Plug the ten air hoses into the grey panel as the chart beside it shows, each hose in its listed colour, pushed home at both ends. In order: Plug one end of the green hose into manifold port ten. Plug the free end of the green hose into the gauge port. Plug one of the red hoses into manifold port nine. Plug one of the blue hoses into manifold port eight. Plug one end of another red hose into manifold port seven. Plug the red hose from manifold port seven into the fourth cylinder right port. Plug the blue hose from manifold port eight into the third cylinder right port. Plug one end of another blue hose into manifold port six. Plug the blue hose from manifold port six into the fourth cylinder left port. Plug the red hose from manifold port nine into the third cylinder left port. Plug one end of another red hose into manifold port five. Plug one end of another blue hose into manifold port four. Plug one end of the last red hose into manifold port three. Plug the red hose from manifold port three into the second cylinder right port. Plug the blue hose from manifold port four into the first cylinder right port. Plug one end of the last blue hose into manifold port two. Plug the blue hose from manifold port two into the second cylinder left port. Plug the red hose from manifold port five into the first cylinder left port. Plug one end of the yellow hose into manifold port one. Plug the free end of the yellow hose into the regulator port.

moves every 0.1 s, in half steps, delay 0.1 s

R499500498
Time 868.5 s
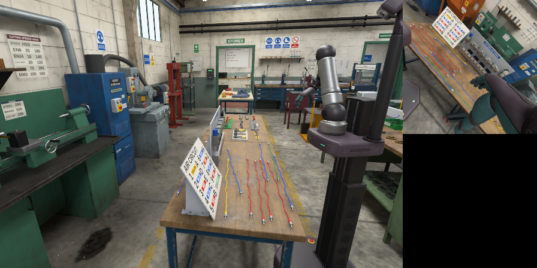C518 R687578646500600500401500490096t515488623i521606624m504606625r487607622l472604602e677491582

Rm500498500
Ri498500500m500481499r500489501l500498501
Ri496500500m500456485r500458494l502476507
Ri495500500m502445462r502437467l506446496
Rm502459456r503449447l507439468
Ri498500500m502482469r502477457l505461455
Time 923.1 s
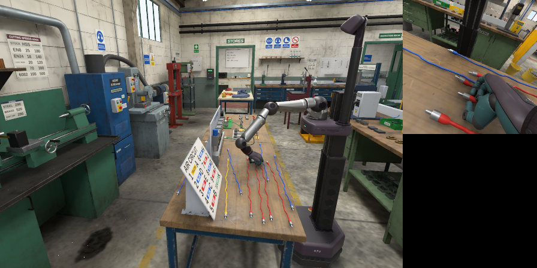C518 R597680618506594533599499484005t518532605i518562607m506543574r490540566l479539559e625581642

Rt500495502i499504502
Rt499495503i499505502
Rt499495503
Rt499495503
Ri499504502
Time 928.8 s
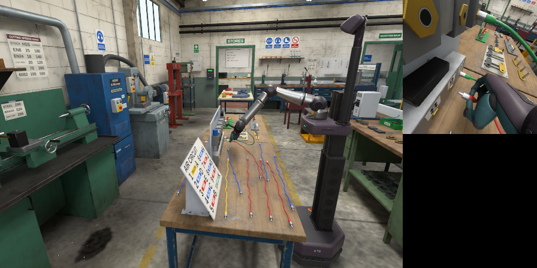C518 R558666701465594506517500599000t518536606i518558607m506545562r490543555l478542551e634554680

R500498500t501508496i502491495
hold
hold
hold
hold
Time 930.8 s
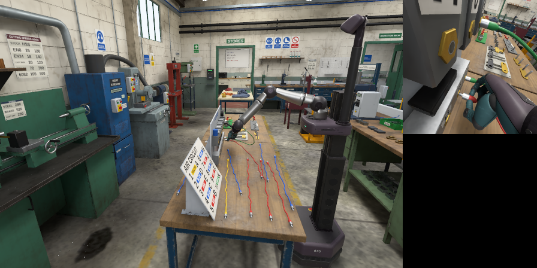C518 R553664702460591509521500598001t518536606i518558607m506545562r489544555l478542551e633556679

Rt503519488i504482488
Rt503520488
R496496501t504524484i505478484
R494496502501496502500t504524483i505477483
R490496503t504525482i506476482
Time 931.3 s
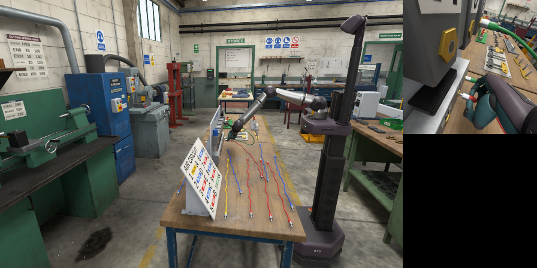C518 R553664702460591508521500598001t518536606i518559608m506545562r490543556l478541551e633556679

R486494502501494502500t504525483
R480492502
R477492501
R475490499
R472492498
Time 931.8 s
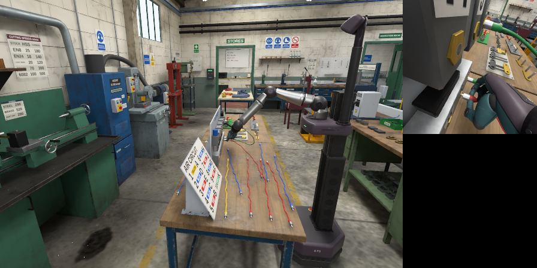C518 R552664702460591508518500598000t516537606i518559608m506545562r490543556l478541551e633557679

hold
R476492497
hold
hold
hold
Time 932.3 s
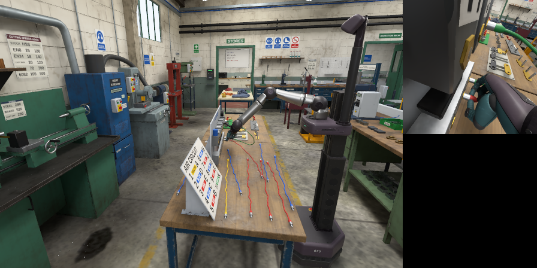C518 R550664702460591508519500598000t515537605i518559608m506545562r490543556l478541551e632558678

hold
hold
R491494497
R498494499
R506496498
R510498499
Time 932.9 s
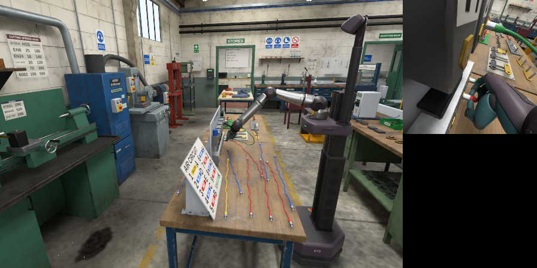C518 R550664702459591508519500598000t515537606i518559608m506545562r490543556l478541551e632558678

R510498499
hold
hold
hold
hold
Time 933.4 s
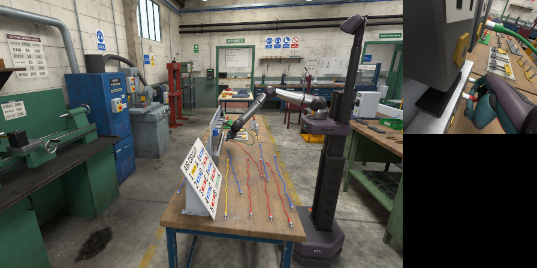C518 R551664702459591508518500598000t517537606i518559608m506545562r490543556l478541551e632557679

hold
R504498499t503523484i505478484
R502498499t501511494i502489494
Rt500499500i500500501
R502496501t500497500i500502500
R504494501t500496500i499504500
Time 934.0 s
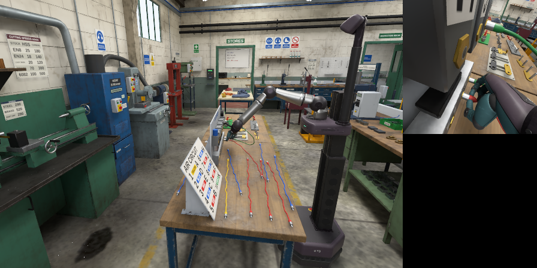C518 R551664702459591508518500598001t517536606i518559608m506545562r490543556l478541551e633557679

R508488500t500491501i499508499m500499504r500499502l500500501
R518474497t500491501i499508499m500499506r500498506l501498505
R532464494t500495500i499504499m500500506r500499505l501499504
R553456490500502500500i500501500m500500506r500499503l501498504
R573456484500506500500m500500505r500500502l501498503
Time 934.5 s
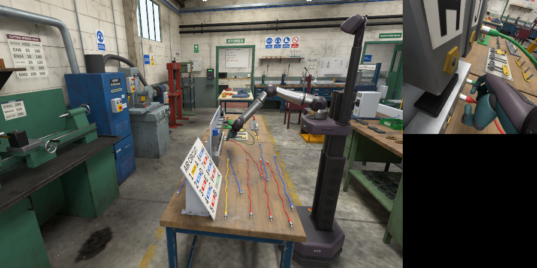C518 R553661702459591508518500598015t517526607i517568608m506544568r490541560l478540555e634553679

R586464474500512500500m500499504
R589474464500520500500r500500502l501500502
R588486454499530498500m500500502r500500502
R584494445499540498500m500500501r500500502
R580502440499546498500r500500502l500500501
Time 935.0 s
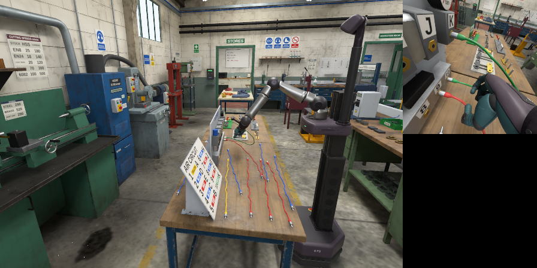C518 R569654696460591512527500596014t517526606i517568608m506543574r490541563l479538558e638540678

R577504437499548498500l500500501
R577506437499548498500
R577506437499548498500r500499501
R577506437499548498500
R577506437499550498500
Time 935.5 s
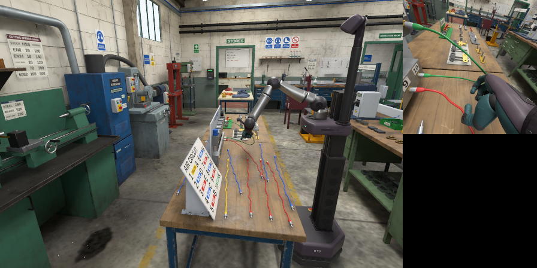C518 R586655684466591524557500582014t517526606i517568608m506543574r490541565l479538559e636539672

R577506437498550499500
R575506437498550499500
R576506439498548499500
R576504439499548498500
R576506439499548498500
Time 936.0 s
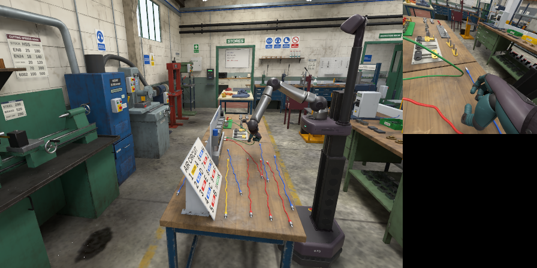C518 R602656672477591533582500557014t517526606i517568608m506543574r490540566l479539559e635540669

R576506439500548500500
R576506441498548501500
R576504441498548499500
R576504441498550499500
R576504441498548499500
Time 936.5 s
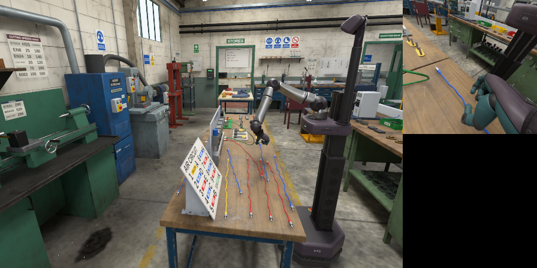C518 R617657659489592539597500526014t517526606i517568608m506543574r490540566l479539559e634542668

R574504442498548501500
R573506444498548501500
R570510447498546501500
R563518452498540499500
R550534464498532499500
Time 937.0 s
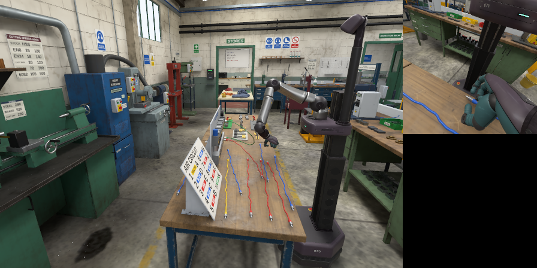C518 R633658647503592539600501492014t517526606i517568608m506543574r490540566l479539559e634542669

R536550474499522498500
R521562487
R511564495500506500500
R504554499
R502540501
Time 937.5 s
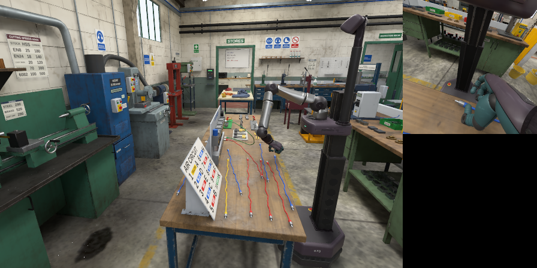C518 R640668641510592538597500476014t517526606i517568608m506543574r490540566l479539559e631550669

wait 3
R502500501
hold
hold
R503506503498498501500t500502499i500498499
R504512507498496501500t501508497i501492497m500500498r500501498l500501499
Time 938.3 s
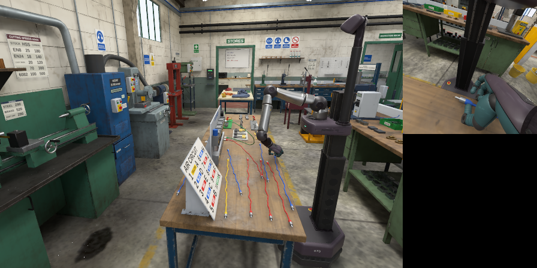C518 R640674641510592538597500476014t517526606i517568608m506543574r490540566l479539559e630555668

R505520509t500503499i500497499m500500499r500501500l500501500
R505526511500496500500t501508497i501492497m500500498r500500498l500501499
R504528507t500498501i500499501m500500501r500500501l501500501
R504526505t501504499i501494498m500500499r500500498l501500499
R502522501t500496502i499504502m500500502r500500501l500500501
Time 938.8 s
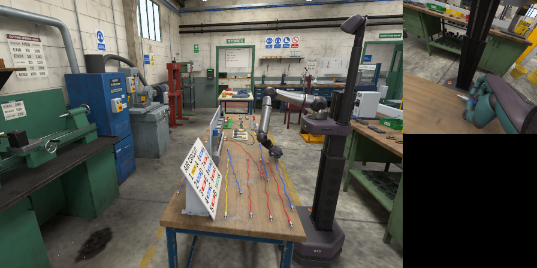C518 R641678643509592538598500478003t518534604i518560605m506543572r490540565l478539558e629558668

R502516501i499504502l500500501
Rt499496502i499505502
Rt499496503i499505503r500500501
Rt499495503i499506503
Rt498495503m500501502
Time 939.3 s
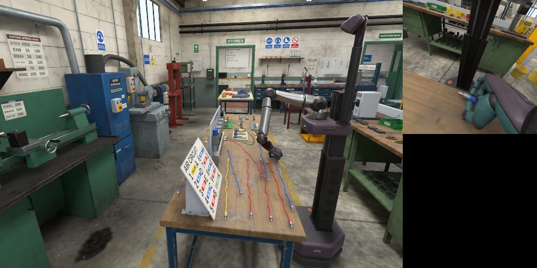C518 R641680643509592538598500478005t519532604i518562606m506543573r490540566l479539560e628560668

Rt498494503i499506503
Rt498494504
Rt497494504i498505504m499500502
Rt498495502i499503502m499500501
Rt499499501i500499500m500500499r500500499l500500499
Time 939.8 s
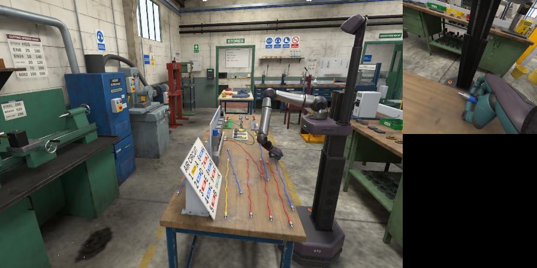C518 R641680643509592538598500478008t519531605i518564607m506544574r490540566l479539560e628560668

R501510502t500502500i501496499m500500497r500500497l500500497
Rt500504499i501495498m500500497l501500497
Rt500508498i501491497m500500497r500500497
Rt500514494i502486494m500500497r500500497l501501498
Rt501517493i503485493m500500497l500500498
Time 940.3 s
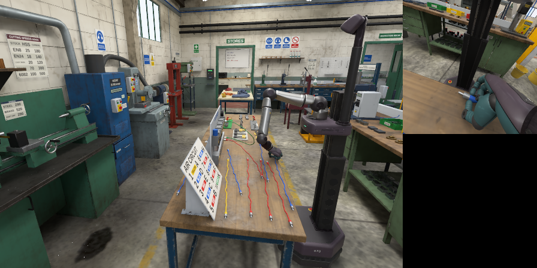C518 R641680643509592538598500478003t519534603i519560605m506544571r490540563l479539557e628560668

Rm500500497r500500497l500500498
Rt501517492i503484492m500500497l500500498
Rm500500497r500501497l500501498
Rm500500497l500501498
hold
